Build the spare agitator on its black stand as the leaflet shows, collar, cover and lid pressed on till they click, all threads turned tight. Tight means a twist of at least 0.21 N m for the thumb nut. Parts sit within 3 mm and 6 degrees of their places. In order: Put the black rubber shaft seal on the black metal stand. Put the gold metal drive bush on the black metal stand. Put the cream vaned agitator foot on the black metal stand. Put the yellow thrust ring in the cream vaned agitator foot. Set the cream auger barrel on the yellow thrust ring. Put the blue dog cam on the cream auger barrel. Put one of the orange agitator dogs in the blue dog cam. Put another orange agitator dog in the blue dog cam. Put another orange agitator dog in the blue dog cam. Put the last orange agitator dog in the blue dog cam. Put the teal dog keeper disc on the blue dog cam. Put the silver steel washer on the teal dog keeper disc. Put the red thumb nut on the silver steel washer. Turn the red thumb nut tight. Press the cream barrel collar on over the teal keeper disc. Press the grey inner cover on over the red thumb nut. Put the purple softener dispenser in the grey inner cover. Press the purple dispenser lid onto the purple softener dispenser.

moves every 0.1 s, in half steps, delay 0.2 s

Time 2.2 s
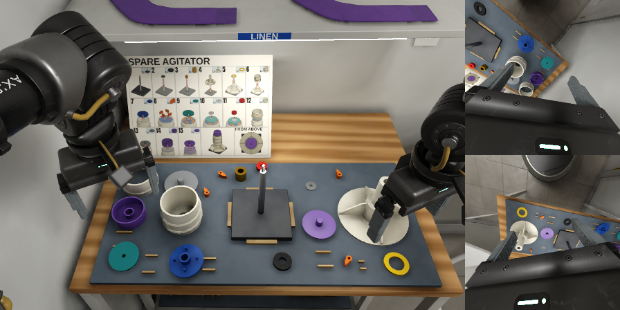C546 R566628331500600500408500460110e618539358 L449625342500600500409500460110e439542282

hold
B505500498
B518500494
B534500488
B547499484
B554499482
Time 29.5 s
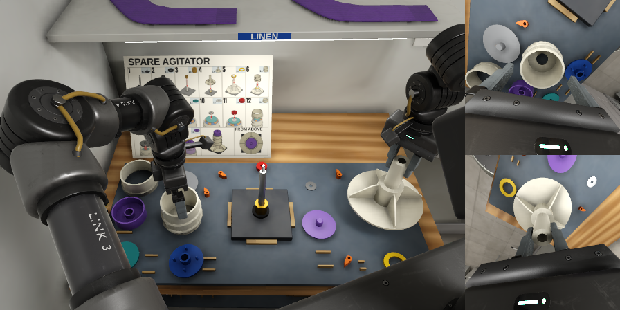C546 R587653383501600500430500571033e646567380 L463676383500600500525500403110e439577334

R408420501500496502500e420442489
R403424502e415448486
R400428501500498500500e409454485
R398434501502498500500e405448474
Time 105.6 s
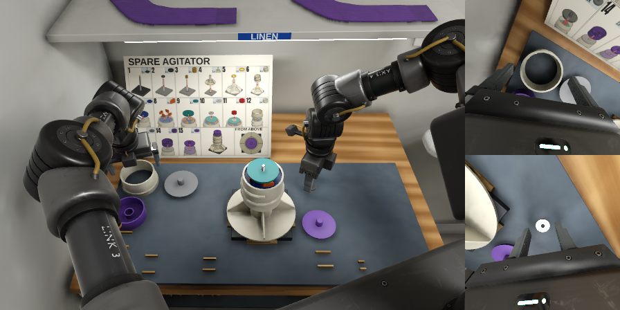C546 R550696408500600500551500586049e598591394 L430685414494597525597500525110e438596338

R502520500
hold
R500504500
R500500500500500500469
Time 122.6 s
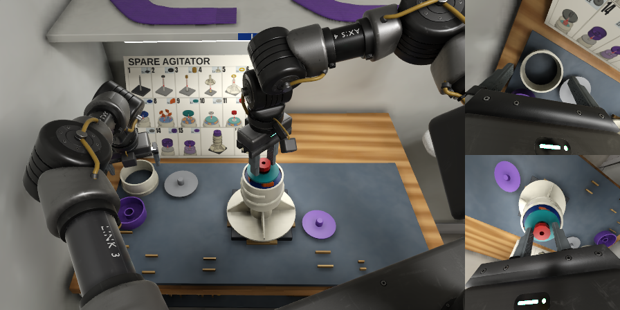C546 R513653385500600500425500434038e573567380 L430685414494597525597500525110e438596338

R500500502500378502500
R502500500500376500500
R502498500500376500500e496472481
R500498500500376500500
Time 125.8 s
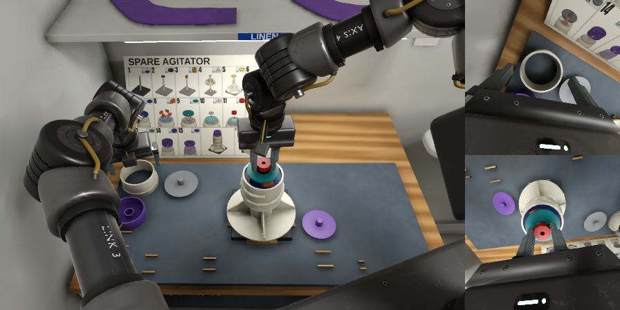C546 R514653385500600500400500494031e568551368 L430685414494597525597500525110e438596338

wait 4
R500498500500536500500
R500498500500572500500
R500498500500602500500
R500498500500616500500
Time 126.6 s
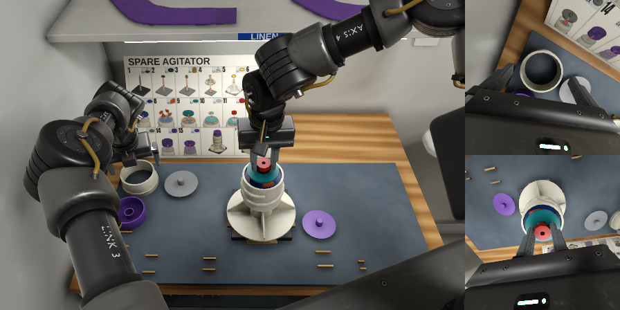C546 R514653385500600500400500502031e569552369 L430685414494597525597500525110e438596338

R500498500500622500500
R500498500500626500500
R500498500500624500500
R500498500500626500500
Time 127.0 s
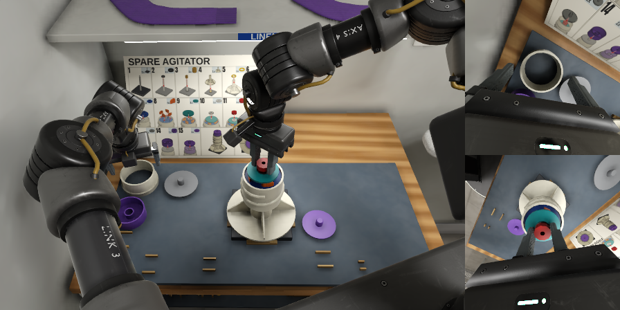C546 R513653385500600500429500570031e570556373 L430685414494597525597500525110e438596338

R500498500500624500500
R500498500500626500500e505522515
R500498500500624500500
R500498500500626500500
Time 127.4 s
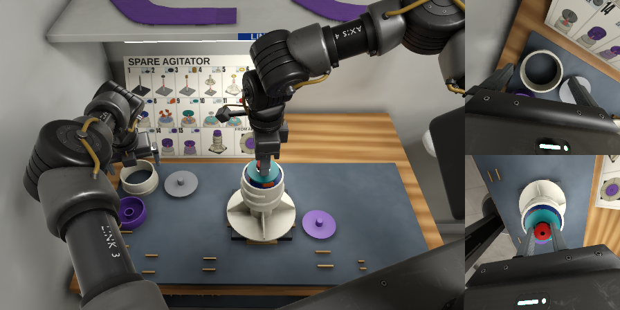C546 R513653385500600500506500600031e572562377 L430685414494597525597500525110e438596338

R500498500500626500500e503508505
R500498500500626500500
R500498498502624500500e500494498
R500498498500624500500
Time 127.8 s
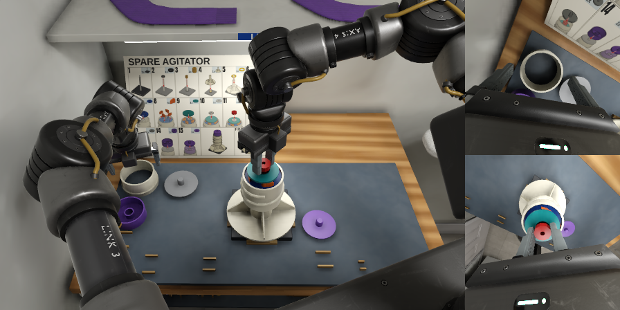C546 R514653385500600500586500551031e573566380 L430685414494597525597500525110e438596338

R500498498500624500500e499492496
R498498498500626500500e500498498
R498498500500626500500e499492496
R498498500500624500500e500500500
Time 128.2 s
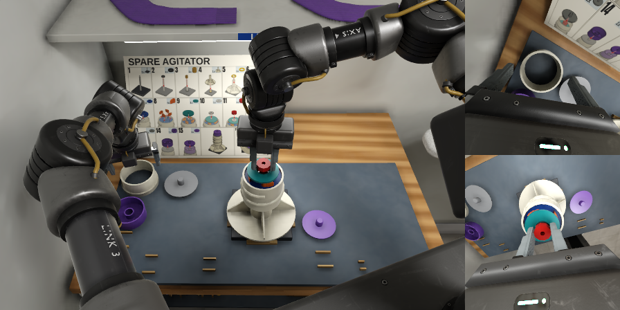C546 R514653385500600500595500469031e573565380 L430685414494597525597500525110e438596338

R498498500500624500500e498498498
R498498500500626500500e500502500
R498498500500626500500e500500500
R498498500500626500500e498496498
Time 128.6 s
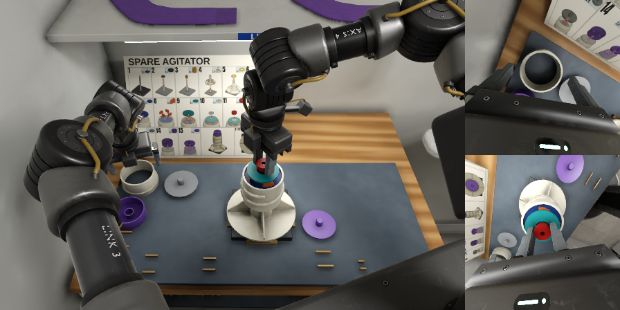C546 R514653385500600500539500408031e573566380 L430685414494597525597500525110e438596338

R498498500500618500500e498496498
R498498500500612500500
R498498500500596500500
R498498500500576500500
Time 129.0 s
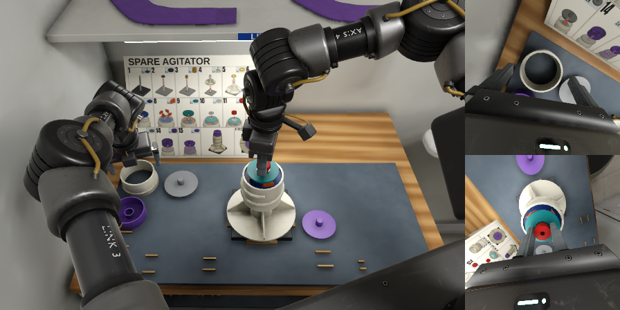C546 R514653385500600500457500410031e573566380 L430685414494597525597500525110e438596338

R498498500500544500500
R498498500500518500500
hold
hold
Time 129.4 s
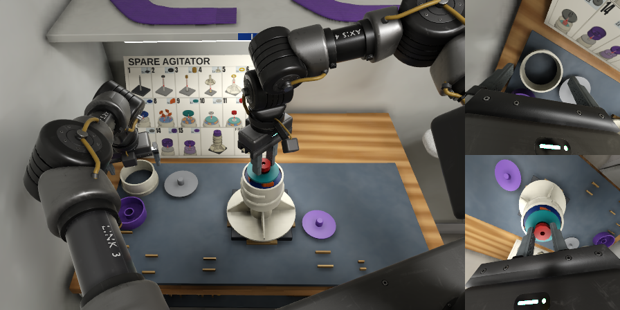C546 R514653385500600500423500436031e573569381 L430685414494597525597500525110e438596338

R498498500500500500510
R498498500500500500508
hold
R500500500500498500500
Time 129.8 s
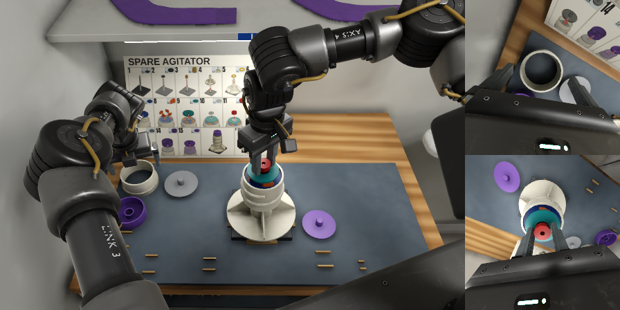C546 R513653385500600500422500438040e573569381 L430685414494597525597500525110e438596338

R502500500500480500500
R502500500500446500500e500482492
R500498500500414500500
R500498498500392500500
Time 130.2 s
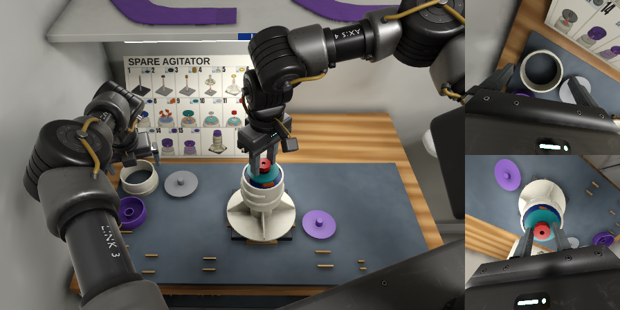C546 R513653385500600500428500431039e573569381 L430685414494597525597500525110e438596338

R500500498500380500500
R500500500500376500500e495472483
R500500502500374500500
R500498500500374500500
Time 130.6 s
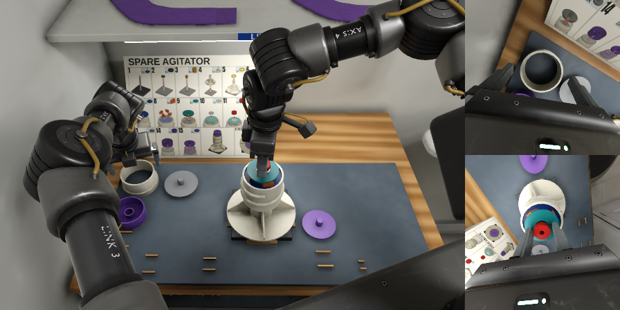C546 R513653385500600500493500400039e572564379 L430685414494597525597500525110e438596338

R500500498500376500500e494474482
R502500498500376500500
R502498500500374500500
R500498500500376500500e490474478
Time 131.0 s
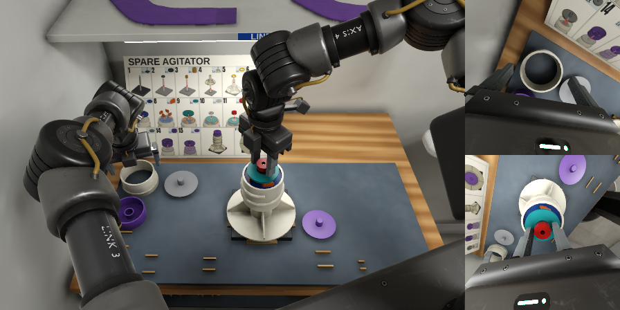C546 R513653385500600500571500430039e571559375 L430685414494597525597500525110e438596338

R500500500500376500500
R500500500500376500500e495486487
R500500500500374502500e501494496
R500500500500374502500e502498500
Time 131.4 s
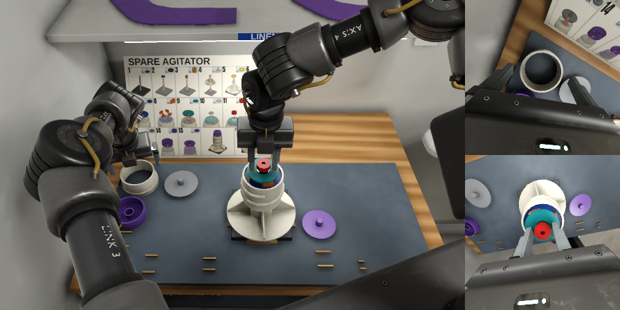C546 R513653385501600500598499519039e569553370 L430685414494597525597500525110e438596338

R502500500500376500500e502500502
R500500500500376500500e500500500
R500498500500376500500e500498498
R500498500500374500500e502502500
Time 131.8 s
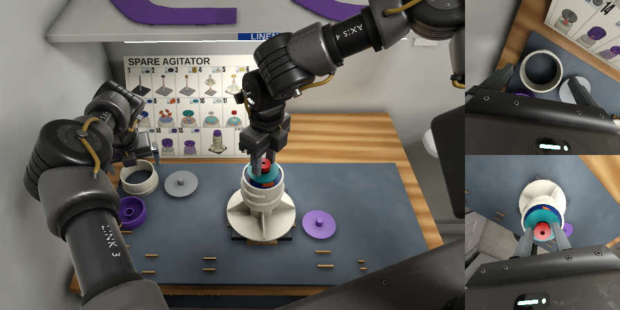C546 R514653385500600500550500587039e569553371 L430685414494597525597500525110e438596338

R500498500500374500500
R500500500500376500500e500500500
R500500500500376500500e501502504
R500502498500376500500
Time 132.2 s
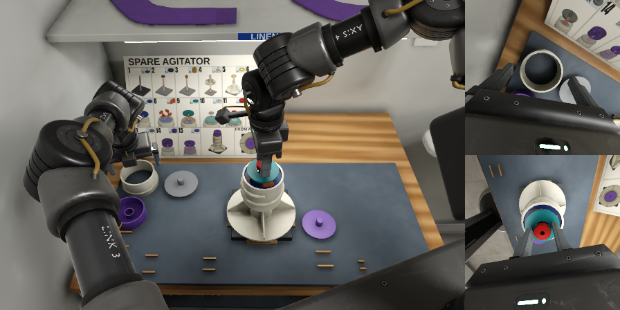C546 R513653385500600500477500597039e569553370 L430685414494597525597500525110e438596338

R500500500500378500500e500500500
R500500500500382500500
R500500500500396500500
R500498500500414500500
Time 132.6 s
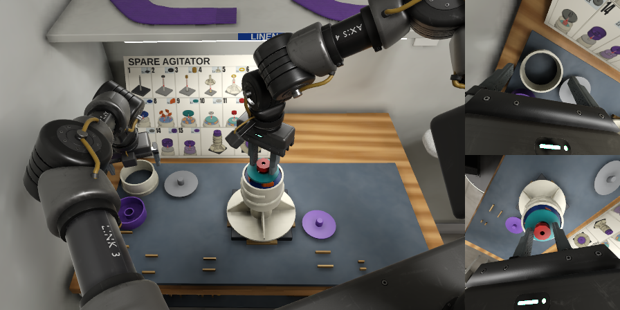C546 R513653385500600500408500539039e569553370 L430685414494597525597500525110e438596338

R500498498500442500500
R500498500500470500500
R502500500500490500480
hold
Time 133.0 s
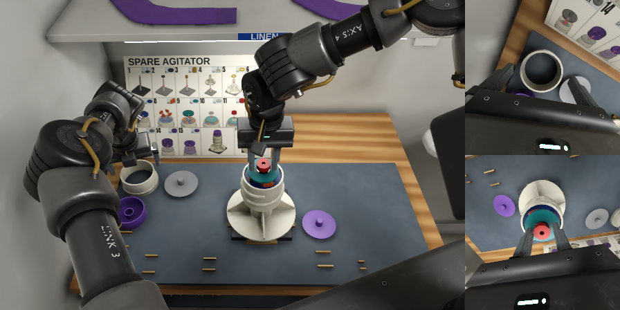C546 R513653385500600500400500496039e568550368 L430685414494597525597500525110e438596338

hold
R500500500500502500500
hold
hold
hold
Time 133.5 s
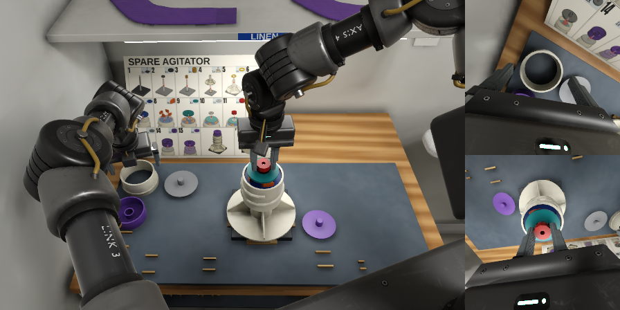C546 R514653385500600500400500495030e568550368 L430685414494597525597500525110e438596338

hold
R500502500
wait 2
R500502500500536500500
R500502500500572500500
R500502500500604500500
R500502500500616500500
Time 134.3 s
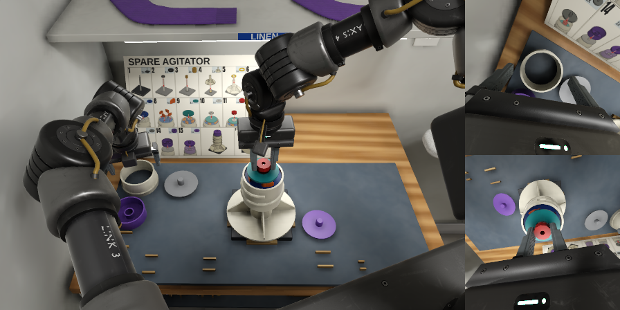C546 R514653385500600500400500510030e568551369 L430685414494597525597500525110e438596338

R500502500500624500500
R500502500500626500500
R500502500500628500500
R498502500500626500500
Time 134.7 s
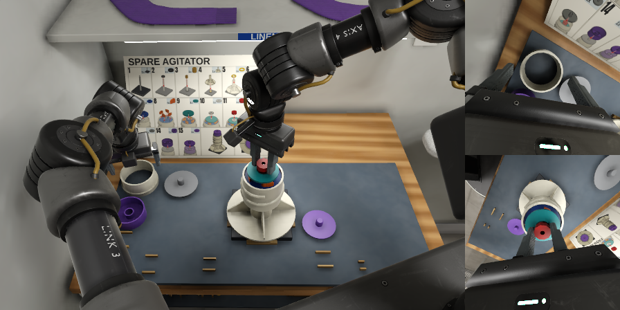C546 R514653385500600500428500570030e570555372 L430685414494597525597500525110e438596338

R498502500500626502500
R498502500500626502500e506524518
R500502500500624500500
R500502500500626500500
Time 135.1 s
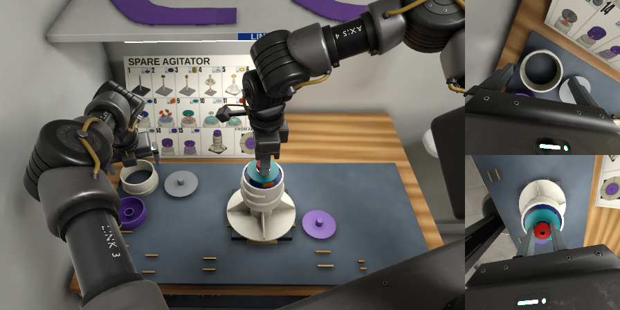C546 R514653385500600500507500600030e572561377 L430685414494597525597500525110e438596338

R500502500500626500500
R500502500500626500500e501510504
R500502500500626500500
R500502500500624500500e498498498
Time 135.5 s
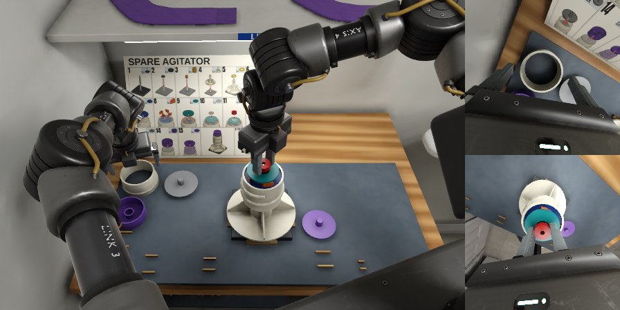C546 R514653385500600500586500551030e573566380 L430685414494597525597500525110e438596338

R500502500500626500500
R500502500500624500500e498496498
R500502500500624500500e498496498
R500502500500624500500e498496498
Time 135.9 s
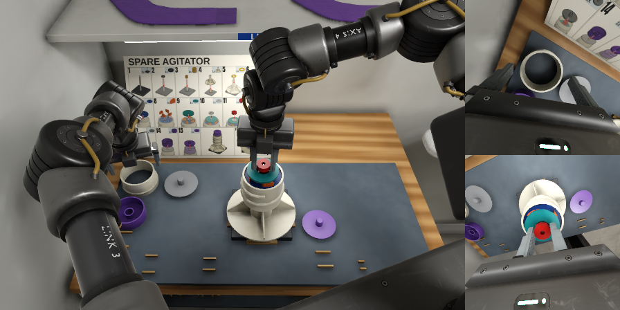C546 R514653385500600500595500468030e573566380 L430685414494597525597500525110e438596338

R500502500500626500500e500504502
R500502500500626500500e500502502
R500502500500626500500e498502500
R500502500500624500500e498502500
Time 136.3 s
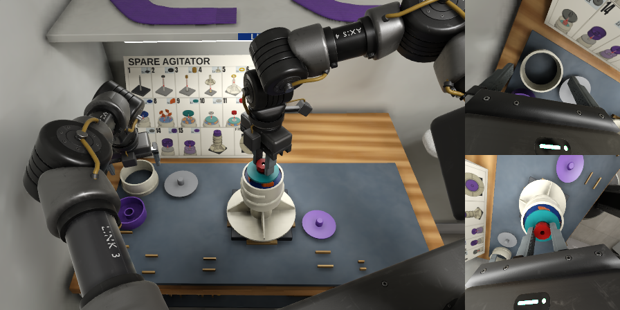C546 R514653385500600500538500408030e573566380 L430685414494597525597500525110e438596338

R500502500500618500500e500506502
R500502500500610500500e498500500
R500502500500596500500
R500502500500578500500
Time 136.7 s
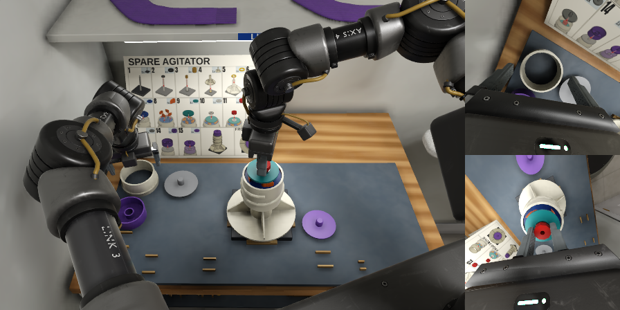C546 R514653385500600500466500406030e573566380 L430685414494597525597500525110e438596338

R500502500500546500500
R500502500500518500500
hold
hold
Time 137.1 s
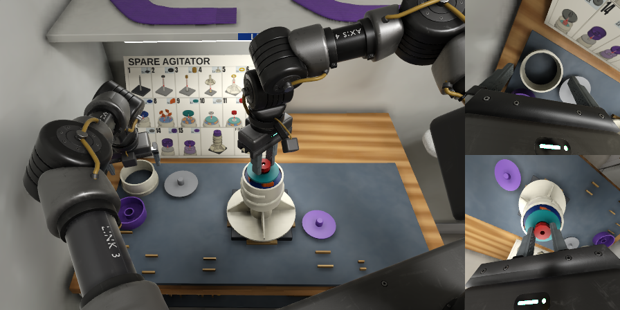C546 R514653385500600500423500436030e573568381 L430685414494597525597500525110e438596338

R500502500500498500510
R500502500500498500508
hold
hold
R500500500500494500500
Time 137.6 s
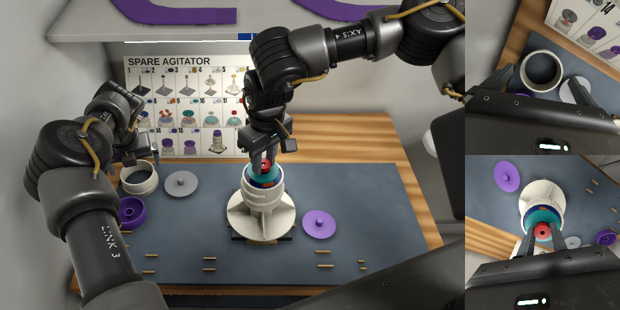C546 R514653385500600500422500437030e573568381 L430685414494597525597500525110e438596338

R500500498500466500500e497488493
R500500498500430500500
R500500500500400500500
R500498500500386500500e495472485
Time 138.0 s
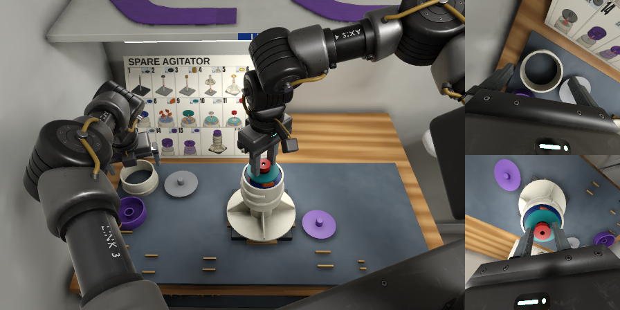C546 R514654385500600500427500431038e573567381 L430685414494597525597500525110e438596338

R500498500500378500500
R500498500500376500500
R500500500500374500500
R500500500500376500500e492472480
